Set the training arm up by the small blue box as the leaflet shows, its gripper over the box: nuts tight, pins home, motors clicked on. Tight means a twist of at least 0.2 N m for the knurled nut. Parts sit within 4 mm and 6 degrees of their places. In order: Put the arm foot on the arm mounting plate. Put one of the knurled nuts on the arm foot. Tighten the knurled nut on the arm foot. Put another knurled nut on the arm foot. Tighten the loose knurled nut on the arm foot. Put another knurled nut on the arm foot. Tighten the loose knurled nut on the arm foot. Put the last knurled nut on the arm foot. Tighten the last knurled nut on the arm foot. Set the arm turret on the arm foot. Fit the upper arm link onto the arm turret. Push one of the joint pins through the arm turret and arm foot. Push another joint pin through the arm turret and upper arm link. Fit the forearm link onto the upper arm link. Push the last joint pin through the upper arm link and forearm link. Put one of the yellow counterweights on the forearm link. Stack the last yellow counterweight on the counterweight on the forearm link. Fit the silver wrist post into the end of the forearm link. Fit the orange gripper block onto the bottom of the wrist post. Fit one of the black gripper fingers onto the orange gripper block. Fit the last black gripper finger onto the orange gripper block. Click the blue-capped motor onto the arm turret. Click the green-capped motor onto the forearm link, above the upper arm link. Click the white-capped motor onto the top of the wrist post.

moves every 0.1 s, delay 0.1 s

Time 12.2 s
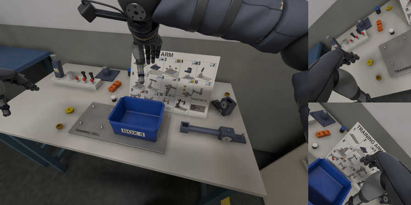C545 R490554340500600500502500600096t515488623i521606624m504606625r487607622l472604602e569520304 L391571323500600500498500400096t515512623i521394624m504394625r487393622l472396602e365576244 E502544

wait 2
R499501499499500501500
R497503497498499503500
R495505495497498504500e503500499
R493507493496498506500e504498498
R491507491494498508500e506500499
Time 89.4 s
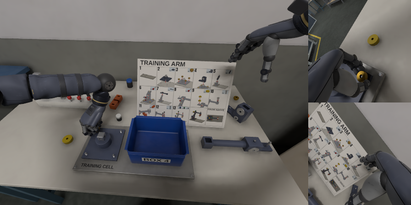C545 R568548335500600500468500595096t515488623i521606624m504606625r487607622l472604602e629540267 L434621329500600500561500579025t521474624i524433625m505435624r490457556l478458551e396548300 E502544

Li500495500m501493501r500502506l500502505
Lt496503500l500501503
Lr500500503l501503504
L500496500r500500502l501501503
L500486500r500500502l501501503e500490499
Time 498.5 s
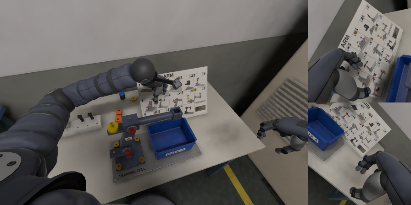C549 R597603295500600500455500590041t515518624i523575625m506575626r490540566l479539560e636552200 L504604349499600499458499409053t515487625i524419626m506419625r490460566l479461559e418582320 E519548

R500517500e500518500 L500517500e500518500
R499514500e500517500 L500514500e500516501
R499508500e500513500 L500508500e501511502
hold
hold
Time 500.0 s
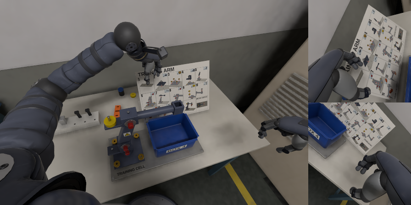C549 R597602295500600500455500589041t515518624i523575625m506575626r490540566l479539560e636552200 L491581366499600499444499417055t515488625i524418626m506418625r490460566l479461559e412572322 E519548

L464496547500510500500
L465510546501510499500
L467523544501509499500
L471534540501508500500
L474541535501508500500
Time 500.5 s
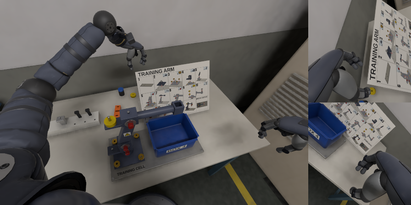C549 R597602295500600500455500589041t515518624i523575625m506575626r490540566l479539560e636552200 L474590387500600499432499427055t515488625i524418626m506418625r490460566l479461559e407572318 E519548

L478548529501507500500
L481552525501506500500
L485555521501505500500
L487556517501504500500
L490558514500504500500
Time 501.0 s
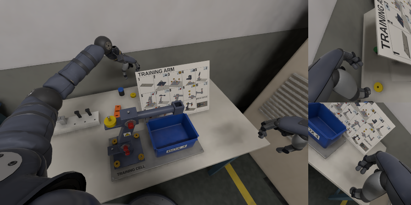C549 R597602295500600500455500590041t515518624i523575625m506575626r490540566l479539560e636552199 L464618401500600500424500435055t515488625i524418626m506418625r490460566l479461559e410581317 E519548

L492558511500504500500e513516500
L494553508501503500500e513515500
L495544506501502500500e514513500
L497533504
L499522502501501501500
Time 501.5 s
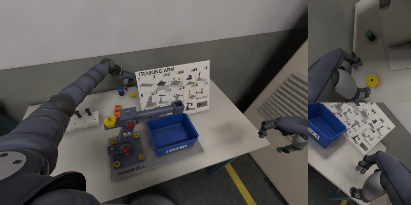C549 R597601295500600500455500590041t515518624i523575625m506575626r490540566l479539560e636552199 L461644405500600499421500439055t515488625i524418626m506418625r490460566l479461559e418589317 E519548

L499511501
L500503500500500500500
hold
hold
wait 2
L500508500
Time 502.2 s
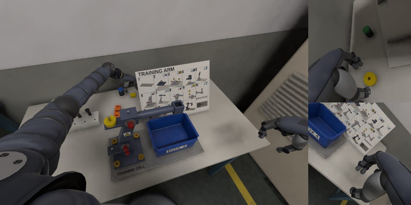C549 R597602295500600500455500589041t515518624i523575625m506575626r490540566l479539560e636552199 L461647405500600500421500439055t515488625i524418626m506418625r490460566l479461559e419589318 E519548

L500516501
L501520501
L501520501
L500517500
L500511500
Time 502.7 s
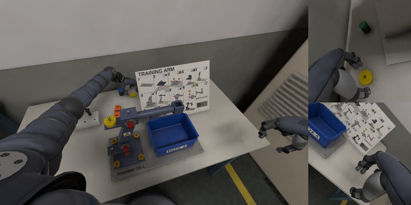C549 R597602295500600500455500589041t515518624i523575625m506575626r490540566l479539560e636552199 L461656406500600500421500439055t515488625i524418626m506418625r490460566l479461559e424592318 E519548

L500505500
hold
hold
Lt500496500i500504500m500504500
Lt500495500i500505500m500505500
Lm500505500
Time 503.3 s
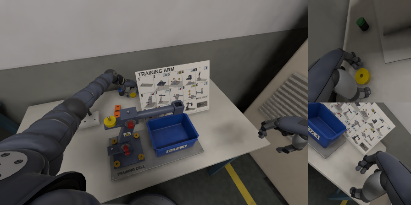C549 R597602295500600500455500589041t515518624i523575625m506575626r490540566l479539560e636552200 L461658406500600500421500439049t515485625i524421626m506421625r490460566l479461559e425592318 E519548

Lt500496500i500506500m500505500
Lt500496500i500507500m500505500
Lt500496500m500505500
Lt500496500i500507500m500505500
Lt499495500i500501500m500505500
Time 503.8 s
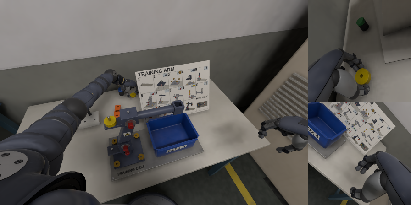C549 R597602295500600500455500589041t515518624i523575625m506575626r490540566l479539560e636552200 L461658406500600500421500439037t516480625i524429626m506428625r490460566l479461559e425592318 E519548

Lt499500500i500500499m500505500
Lt500499500i500503499m500501500
Lt501488497i499510498m500505498r500500499l500500499
Lt502478495i499513498m500508497r500500497l500500497
Lt502480495i499511498
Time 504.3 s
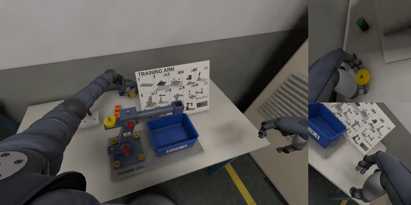C549 R597602295500600500455500589041t515518624i523575625m506575626r490540566l479539560e636552199 L461658406500600500421500439032t515479624i524431626m506432625r490460564l479461558e425592318 E519548

Lt502478495i498512497m500509497r500500497
Lr500500497l501499498
Lt502478494i498513496l501499498
Lt502477494r500500497l501499498
Lr500499497l500500498
Lt503476493m499510496l500500498
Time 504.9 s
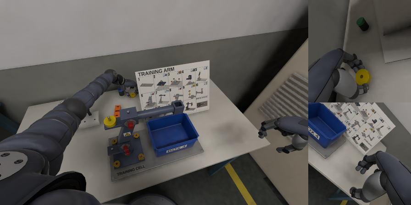C549 R597602295500600500455500589041t515518624i523575625m506575626r490540566l479539560e636552200 L461658406500600500421500439032t515479624i525432625m506432625r490459559l479460554e425592318 E519548

Li498513496r500499497l500500498
Lt503475493i498514496l500499498
L501500501r500499498
Lt503474493l500499499
Lt503474492i497515496m500511496r500498499
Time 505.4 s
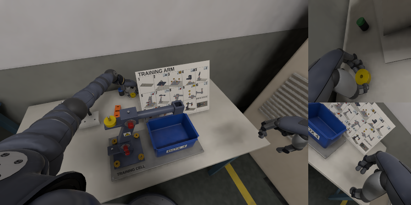C549 R597602295500600500455500589041t515518624i523575625m506575626r490540566l479539560e636552200 L461658406500600500420500439031t515478624i525432625m506432625r490458556l478459551e426592318 E519548

Lt503473492
L499493500500501500500t503472492
L498482500500502500500i497516496
L498468501500504500500t503472491i497516495
L496456501500508500500t503471491m500512496
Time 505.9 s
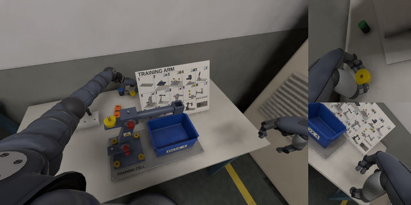C549 R597602295500600500455500589041t515518624i523575625m506575626r490540566l479539560e636552199 L460649406500600500418500443031t516478624i524431626m506432625r490457556l478458551e423590318 E519548

L495448498500511500500
L494443492500513500500
L494442485499515500500e481478502
L495443479499516500500e480478500
L496446473499516500500e479482497
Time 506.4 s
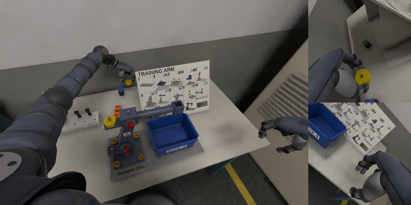C549 R597602295500600500455500589041t515518624i523575625m506575626r490540566l479539560e636552199 L458621400499600500407500464031t516478624i524431626m505432625r490457556l478458551e413579319 E519548

L497449467499517500500
L498452463499517500500
L498454459499517500500
L498458456498517500500t501471491i498517495
L499462453498517500500
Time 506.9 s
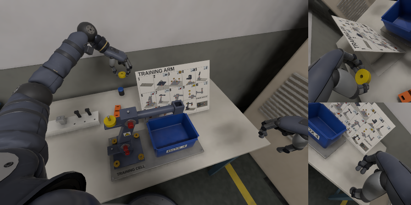C549 R597601295500600500455500589041t515518624i523575625m506575626r490540566l479539560e636552200 L457595380499600500400499495031t516478624i524431626m505432625r490457556l478458551e402573315 E519548

L501465451498518500500
L501468448499518500500
L502471446499518500500e483492488
L502475444498517500500e485492489
L503479443498517500500e487493490
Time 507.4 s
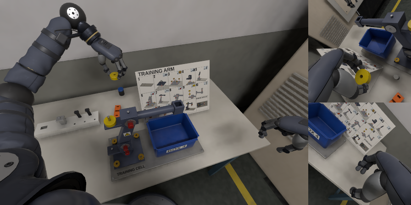C549 R597601295500600500455500589041t515518624i523575625m506575626r490540566l479539560e636552200 L458579351498600500404498528031t514478624i524432626m506432625r490457556l478458551e393568309 E519548

L504483442498518500500e488495490
L505488441498518500500
L506494440498518500500
L506500443499517500500t504472491
L506505450499515500500
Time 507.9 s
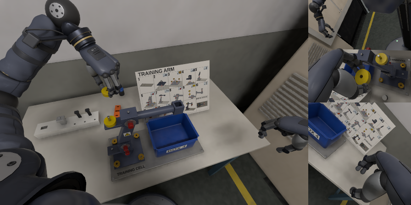C549 R597602295500600500455500589041t515518624i523575625m506575626r490540566l479539560e636552200 L460574320497600500418497558031t514478624i524432626m506432625r490457556l478458551e387567304 E519548

L506508461498511500500
L505508472498508500500
L503506484499505499500
L501502494499502499500
L500500498
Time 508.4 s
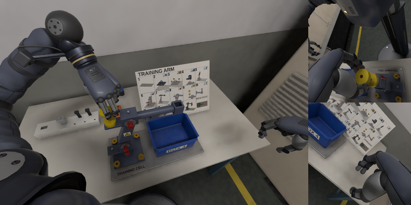C549 R597602295500600500455500589041t515518624i523575625m506575626r490540566l479539560e636552200 L462577307497600499427498568031t515478624i524431626m506432625r490457556l478458551e386567302 E519548

hold
hold
L501505501498500500500
L501511501497500500500
L500510500
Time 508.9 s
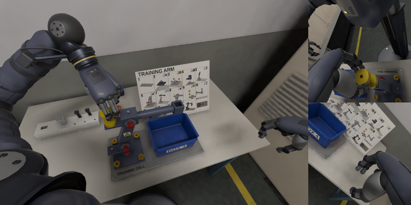C549 R597602295500600500455500589041t515518624i523575625m506575626r490540566l479539560e636552199 L463580307497600496427501568031t515478624i524432626m506432625r490457556l478458551e385568301 E519548

L500507500
L500506500
L500506500
hold
hold
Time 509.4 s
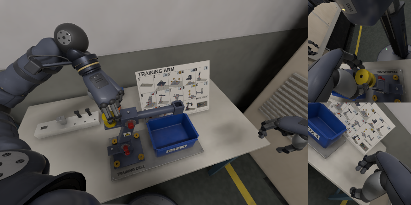C549 R597602295500600500455500589041t515518624i523575625m506575626r490540566l479539560e636552200 L463583307497600496427501568031t515478624i524432626m506432625r490457556l478458551e384569300 E519548

hold
L500503499
L500507499
L499508500
L499507500
L500504500
